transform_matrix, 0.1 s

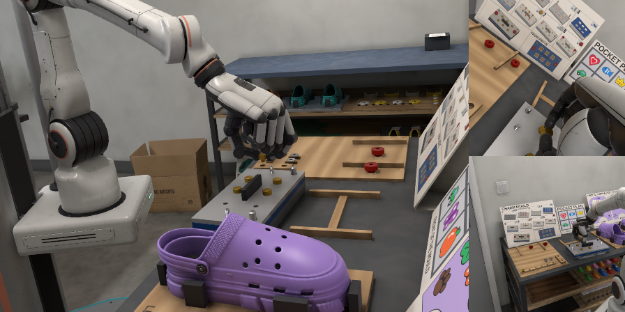R 503 -238 886, 1 2 -100, 94 -33 0, 2, tips 25 50 153, 26 81 156, 9 64 89, -15 60 80, -31 59 73. Base. Camera 481 -1199 1224, -3 95 -31, 99 0 -11
matrix: 0.335 0.942 0.006 0.503 0.942 -0.335 0.021 -0.238 0.022 -0.002 -1.000 0.886; gripper: 0.002; thumb: 0.025 0.050 0.153; index: 0.026 0.081 0.156; middle: 0.009 0.064 0.089; ring: -0.015 0.060 0.080; little: -0.031 0.059 0.073
base: 0.000 0.000 0.000

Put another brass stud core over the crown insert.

matrix: 0.337 0.941 0.002 0.492 0.941 -0.337 0.009 -0.290 0.009 -0.001 -1.000 0.886; gripper: 0.000; thumb: 0.027 0.065 0.146; index: 0.029 0.066 0.147; middle: 0.010 0.064 0.089; little: -0.030 0.059 0.073
